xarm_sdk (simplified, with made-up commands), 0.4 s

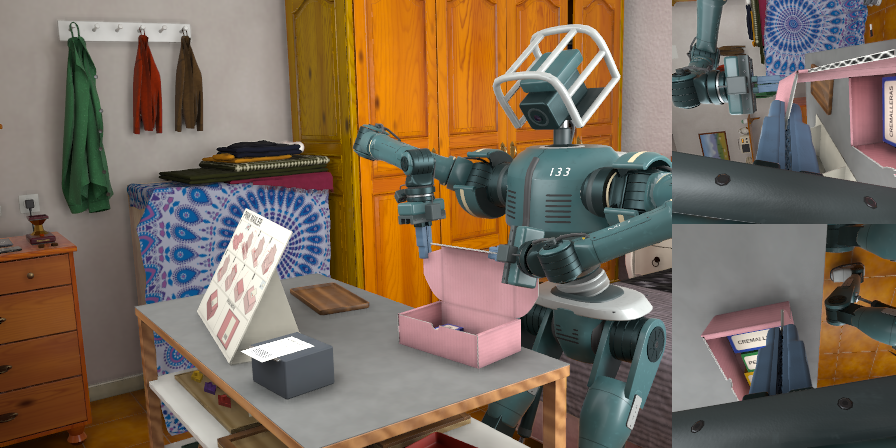R 341 -142 175, 0 9 -100, -100 -8 -1, 2. L 361 84 208, -31 -94 -12, 29 2 -96, 2. Base. Camera 1399 977 503, -58 -80 -16, -81 59 -5
right.set_servo_cartesian([340.9, -141.9, 174.5, -179.4, 5.2, -85.5])
right.set_gripper_position(12)
left.set_servo_cartesian([361.4, 84.1, 208.4, -96.9, 15.5, 160.2])
left.set_gripper_position(14)
base.move(0.0, 0.0, 0.0)

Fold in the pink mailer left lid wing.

right.set_servo_cartesian([341.3, -141.6, 174.6, -179.2, 4.9, -85.8])
right.set_gripper_position(0)
left.set_servo_cartesian([351.7, 83.7, 222.1, -110.3, 40.3, 153.2])
left.set_gripper_position(3)
base.move(0.0, 0.1, 0.0)
